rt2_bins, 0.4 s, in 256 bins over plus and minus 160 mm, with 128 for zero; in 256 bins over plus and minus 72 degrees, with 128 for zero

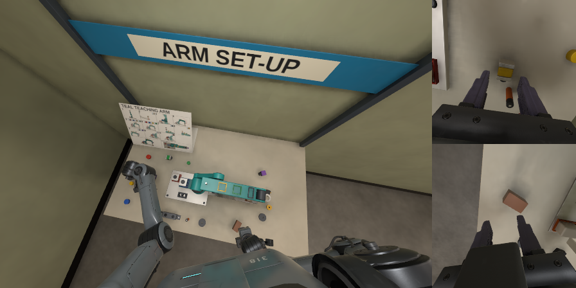R 31 -110 874, 0 0 -100, 100 0 0, 45. L 426 355 811, 0 0 -100, 34 94 0, 50. Base. Camera 215 -11 1704, 36 -7 -93, -19 -98 0

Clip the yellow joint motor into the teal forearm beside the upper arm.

0 128 128 128 128 128 128 133 127 128 124 128 128 128 121 128 128 128
